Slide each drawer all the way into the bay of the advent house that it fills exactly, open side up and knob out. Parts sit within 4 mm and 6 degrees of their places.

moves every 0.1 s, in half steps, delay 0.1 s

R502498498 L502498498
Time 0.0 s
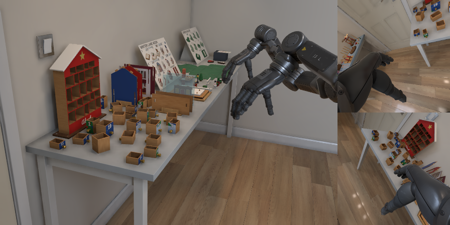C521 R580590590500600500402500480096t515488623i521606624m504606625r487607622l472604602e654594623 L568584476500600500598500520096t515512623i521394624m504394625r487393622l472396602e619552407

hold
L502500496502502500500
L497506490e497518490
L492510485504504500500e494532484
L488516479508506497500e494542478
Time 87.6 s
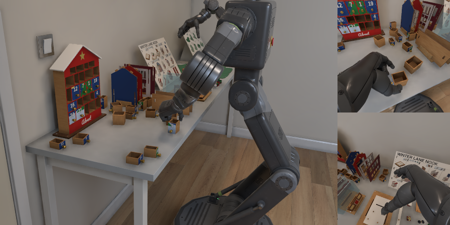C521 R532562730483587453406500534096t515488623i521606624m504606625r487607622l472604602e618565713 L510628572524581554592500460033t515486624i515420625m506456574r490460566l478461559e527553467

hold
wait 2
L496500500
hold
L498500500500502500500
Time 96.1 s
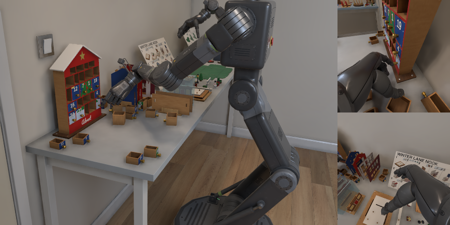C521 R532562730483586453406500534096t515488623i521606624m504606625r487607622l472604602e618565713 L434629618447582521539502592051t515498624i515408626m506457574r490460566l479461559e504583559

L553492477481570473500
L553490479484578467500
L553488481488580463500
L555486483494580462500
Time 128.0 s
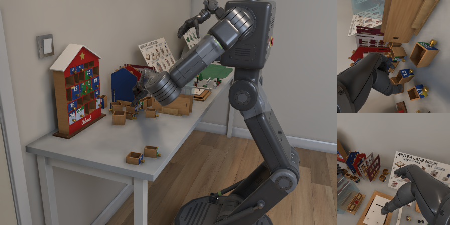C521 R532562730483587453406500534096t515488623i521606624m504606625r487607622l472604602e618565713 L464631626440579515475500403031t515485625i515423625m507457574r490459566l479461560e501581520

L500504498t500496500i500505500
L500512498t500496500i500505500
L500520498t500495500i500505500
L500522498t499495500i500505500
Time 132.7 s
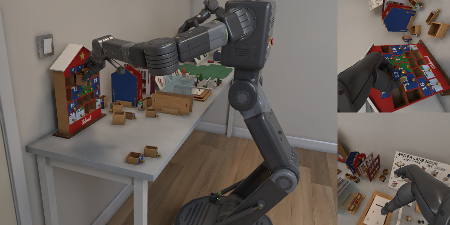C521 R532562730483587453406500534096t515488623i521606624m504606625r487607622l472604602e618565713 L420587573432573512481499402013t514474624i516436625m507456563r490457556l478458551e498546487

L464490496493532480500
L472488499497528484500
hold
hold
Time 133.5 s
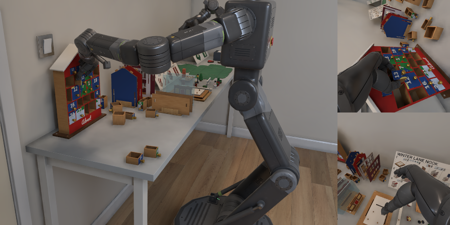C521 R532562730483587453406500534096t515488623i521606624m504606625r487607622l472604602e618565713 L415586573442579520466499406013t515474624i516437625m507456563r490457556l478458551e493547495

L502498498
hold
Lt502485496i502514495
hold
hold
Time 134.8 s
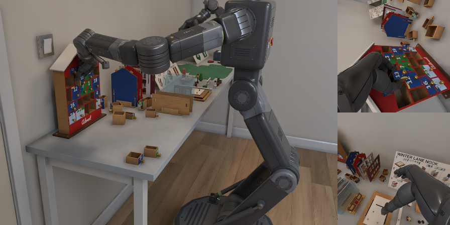C521 R532562730483587453406500534096t515488623i521606624m504606625r487607622l472604602e618565713 L415587573442579520466500406019t515478624i516432625m507456564r490458556l478459551e493547495

L552512495t500505500i499492500m499502507r500502506l501502505
L566522505t500502500m499501507l501501504
L551522517m499500505r500500503l501502504
L517514525m500499503r500500502l500501504
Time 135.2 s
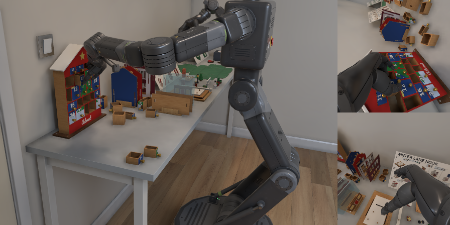C521 R532562730483587453406500534096t515488623i521606624m504606625r487607622l472604602e618565713 L426590574442579520466500406027t515483624i515424625m506457572r490460562l479461556e497546488

L479506529m500499502r500500502
L455502526r500500502
L457498516r500500502
L474498509r500500502
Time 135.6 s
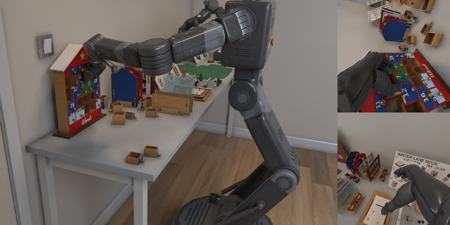C521 R532562730483587453406500534096t515488623i521606624m504606625r487607622l472604602e618565713 L419591579442579520466500406028t515483624i515424625m506456574r490460565l478461559e493548495

L488496503
L500496500498498498500l500500501
L526498497496490492500
L554504501495478482500
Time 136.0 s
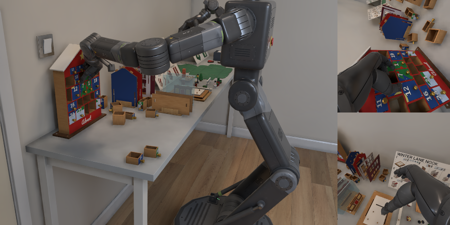C521 R532562730483587453406500534096t515488623i521606624m504606625r487607622l472604602e618565713 L419591580443580519467499405028t516482624i515424625m506456574r490460566l478461560e492548497

L571510521495464470500
L574516546494452462500
L575524572496444454500e474490539
L574530590503440448500
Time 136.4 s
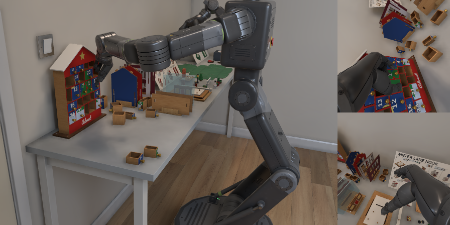C521 R532562730483587453406500534096t515488623i521606624m504606625r487607622l472604602e618565713 L435595587463593500499500400028t515482624i515424625m506456574r490460566l478461560e491545498

L571536600509438448500
L571540602513438449500
L569542601518436451500
L565544601524436453500
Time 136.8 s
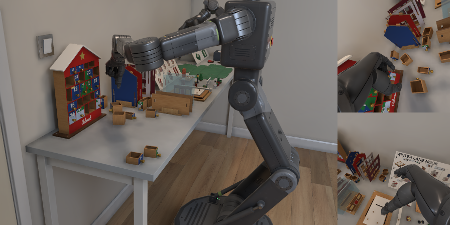C521 R532562730483587453406500534096t515488623i521606624m504606625r487607622l472604602e618565713 L451603608499600500541500409028t515482624i515424625m506456574r490460566l478461560e486551512

L565550601530436455500
L565554599534436458500e519574553
L562562591540436462500
L556568583544436468500
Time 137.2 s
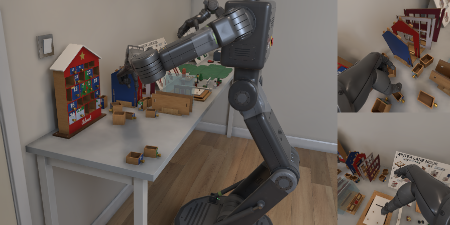C521 R532562730483587453406500534096t515488623i521606624m504606625r487607622l472604602e618565713 L464614630523594527577500436028t515482624i515424625m506456574r490460566l478461560e490567523

L543572560539444474500
L528566535531456481500
L511548511520474491500
hold
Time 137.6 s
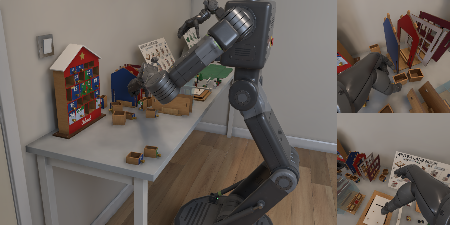C521 R532562730483587453406500534096t515488623i521606624m504606625r487607622l472604602e618565713 L471627640522581554593499462028t515482624i515424625m506456574r490460566l478461560e502585527

L498504498
L498498498
hold
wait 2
L498498498500498500500
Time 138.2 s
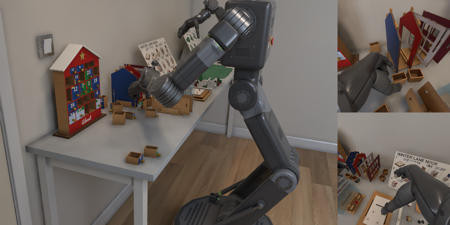C521 R532562730483587453406500534096t515488623i521606624m504606625r487607622l472604602e618565713 L471628640522581555593500463028t515482624i515424625m506456574r490460566l478461560e503585527

hold
hold
L500500498
L500514498t500495500i500505500
L498530498
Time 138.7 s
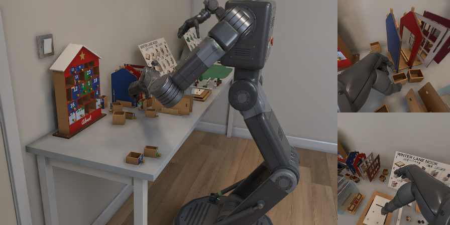C521 R532562730483587453406500534096t515488623i521606624m504606625r487607622l472604602e618565713 L471628640521581555593500464028t515482624i515424625m506456574r490460566l478461560e503586527

L498538498i500505500
L498536498t500496500i500505500
L500528498t500496500i500505500
L500518498t500496500i500505500
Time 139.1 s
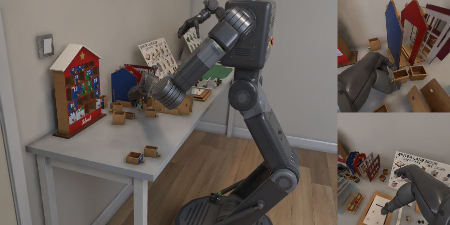C521 R532562730483587453406500534096t515488623i521606624m504606625r487607622l472604602e618565713 L470636640521581555593500464018t515477624i516430625m506456574r490460566l478461560e506588529

L500508498t500496500i500505500
L500502498t500496500i500505500
Lt500498499i500503499
Lt500492498i501508498m500500498r500500498l501499498
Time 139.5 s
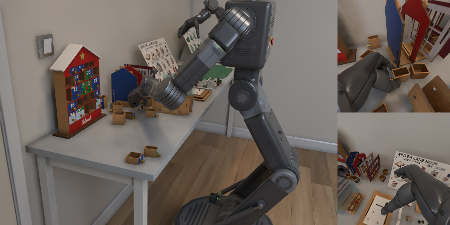C521 R532562730483587453406500534096t515488623i521606624m504606625r487607622l472604602e618565713 L470637640521581555593500464014t515474624i516434625m506456574r490460566l478461559e506588529

Lt501487496i502513496m500500497r500500497
L500494496500498500500t501486496i502513496m500500497r500500497l501499497
L498468490500488500500t501485497i502514496m500500497r500500497e500500490
L493436478502476500500t501486497i501514496m500500497r500500497l500500498
L479418445502456500500m500500497r500500497l500500498
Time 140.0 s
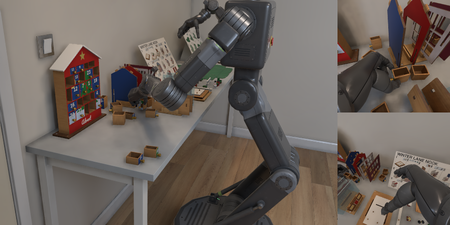C521 R532562730483587453406500534096t515488623i521606624m504606625r487607622l472604602e618565713 L470634639518581556595500469012t515473624i516435625m506456570r490460562l479460557e506589528

L466418412504440498500m500500497r500500497l500500498
L455434390504434498500e532514452
L448452379504432500500m500500497r500499497l500499498e530510453
L440474373504430502500e532510462
